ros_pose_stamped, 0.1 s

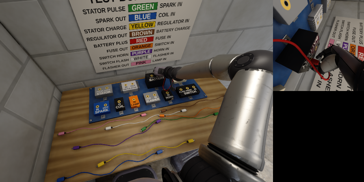R 623 -296 106, 64 -37 -67, 50 86 1, 15, tips 13 20 105, 13 59 105, 5 36 62, -9 34 55. Base. Head -14 52. Camera 125 -21 613, 60 -15 -78, -25 -97 0
pose: {position: {x: 0.6235, y: -0.2959, z: 0.1062}, orientation: {x: 0.241, y: 0.882, z: -0.100, w: 0.393}}
gripper: {position: 0.0145}
thumb: {thumb_x: 0.0127, thumb_y: 0.0203, thumb_z: 0.1046}
index: {index_x: 0.0126, index_y: 0.0586, index_z: 0.1054}
middle: {middle_x: 0.0055, middle_y: 0.0364, middle_z: 0.0622}
ring: {ring_x: -0.0086, ring_y: 0.0338, ring_z: 0.0552}
base: {forward: 0.0000, left: 0.0000, turn_left: 0.000}
head: {pan: -0.248, tilt: 0.899}

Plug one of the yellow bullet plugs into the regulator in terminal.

pose: {position: {x: 0.5918, y: -0.2754, z: 0.1421}, orientation: {x: 0.239, y: 0.882, z: -0.104, w: 0.392}}
gripper: {position: 0.0146}
thumb: {thumb_x: 0.0126, thumb_y: 0.0206, thumb_z: 0.1045}
index: {index_x: 0.0124, index_y: 0.0590, index_z: 0.1054}
middle: {middle_x: 0.0054, middle_y: 0.0365, middle_z: 0.0624}
ring: {ring_x: -0.0086, ring_y: 0.0333, ring_z: 0.0546}
base: {forward: 0.0002, left: 0.0002, turn_left: 0.000}
